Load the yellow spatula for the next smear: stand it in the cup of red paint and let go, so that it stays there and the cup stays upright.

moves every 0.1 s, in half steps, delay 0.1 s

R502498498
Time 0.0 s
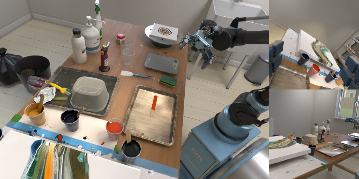C546 R575601405455507411417460539120

R494500498506502508500
R482502499517506521500
R468504499532510537500
R458504500544512548500
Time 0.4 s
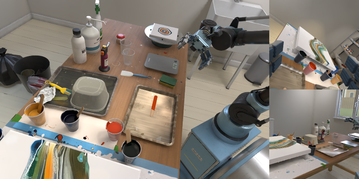C546 R572602406452509413422449537120

R450506500552510554500
R446508500558508556500
R444510500560504555500
R444510500562502553500
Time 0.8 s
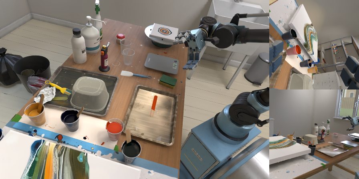C546 R562604406442520421450415515120

R442508500564498551500
R442508500566496549500
R440508501568492547500
R438510503570490545500
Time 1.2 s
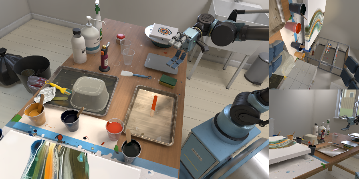C546 R550606407435532431483405472120

R436510503570486543500
R436510501570484541500
R434510501570482539500
R432510501570482539500
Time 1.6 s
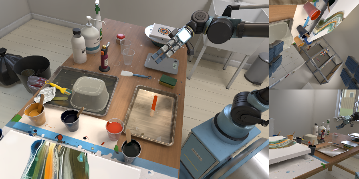C546 R537609407430543443514430430120

R430510501572480537500
R430510501571478533500
R426510501571476531500
R424512501573474529500
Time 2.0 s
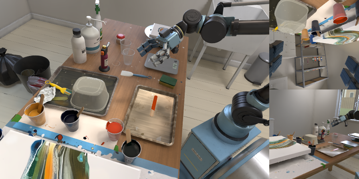C546 R522611408427552455538477411120

R420512501573474529500
R418512503573474527500
R416514502573474523500
R412514502575474521500
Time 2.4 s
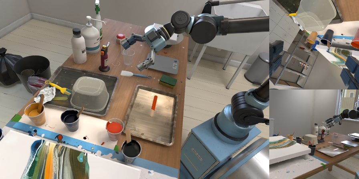C546 R506614409424557469554530421120

R406514502577472521500
R402514502577472519500
R400516502575472515500
R398516502575472511500
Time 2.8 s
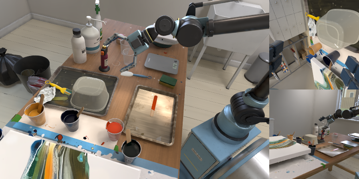C546 R487617410421559485560570461120

R396516502576470507500
R392516503576468505500
R390520503576468499500
R388524503576468493500
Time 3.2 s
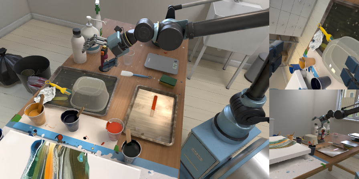C546 R466621411420560499559579515120

R388532503571466483500
R388542503567464475500
R392554503561460465500
R400564500556460460500
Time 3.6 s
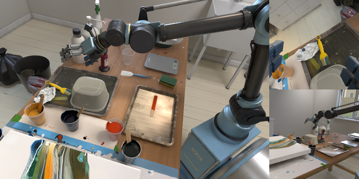C546 R443628413428568512558551563120

R410566502546460456500
R422564499536464456500
R438554501524468461500
R454544498517474469500
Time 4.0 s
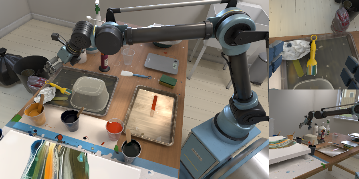C546 R425642413448584517547511588120

R472526499509484480500
R488512497
hold
R502498498500500502500
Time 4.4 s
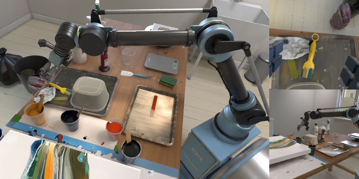C546 R420647413457589518538500592120

hold
R500500500500500498460
R494510502498500492460
R486526505495500484460
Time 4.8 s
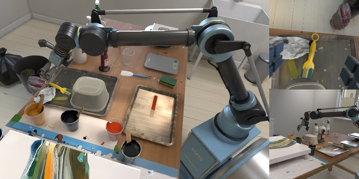C546 R420648413458589517538500592114

R476544509491500474460
R472558511489500468460
R473566513487500469464
R476566511489500474500
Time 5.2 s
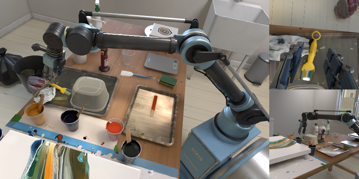C546 R415657416474596511538499592041

R482562507493500484500
R488554503
R494542502
R496532502
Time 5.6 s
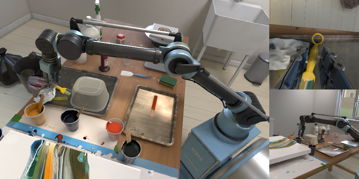C546 R412670417484598507538500593029

R498516500
hold
R500500500
hold
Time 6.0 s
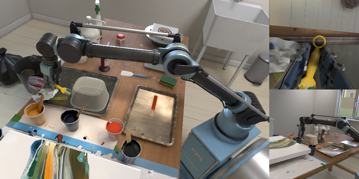C546 R411673417484598507538500593029

hold
hold
R500500498500500500471
hold
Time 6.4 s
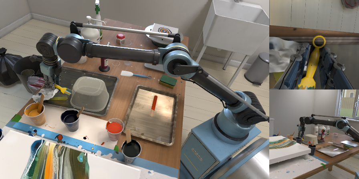C546 R411673418484598507538500593029

hold
hold
R502490500502500502500
R502474500504500506500
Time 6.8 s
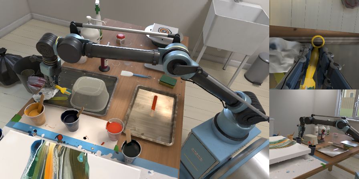C546 R411673418484598507538500593019

R504450498509502514500
R504426496513504521500
R506408494519506531500
R508400494524508541500
